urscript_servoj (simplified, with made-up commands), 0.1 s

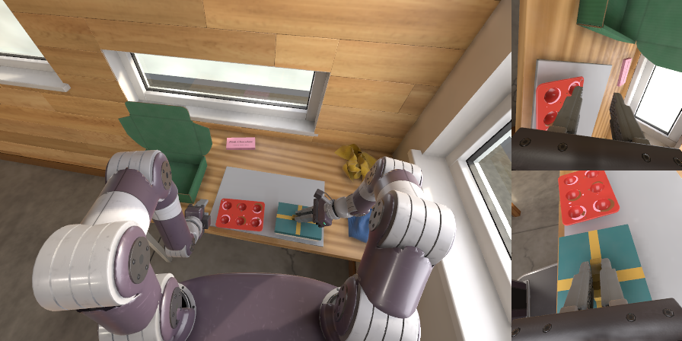R joints 21 49 54 64 -112 -52 -164, 422 -157 78, 12 73 -67, 99 -17 -1, 16. L joints 6 11 81 99 -8 -64 -92, 405 197 159, 79 -4 -61, 61 -4 79, 40. Torso joints 780. Base. Camera 17 1 898, 60 2 -80, 3 -100 0
right: servoj([0.3739, 0.8624, 0.9439, 1.1204, -1.9551, -0.9017, -2.8668])
right: rq_move(213)
left: servoj([0.1042, 0.1995, 1.4126, 1.7340, -0.1378, -1.1211, -1.6094])
left: rq_move(147)
set_torso([0.780])
set_base([0.000, 0.000, 0.0000])

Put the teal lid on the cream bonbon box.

right: servoj([0.3747, 0.8697, 0.9430, 1.1147, -1.9553, -0.9015, -2.8671])
right: rq_move(222)
set_base([0.000, 0.000, 0.0001])
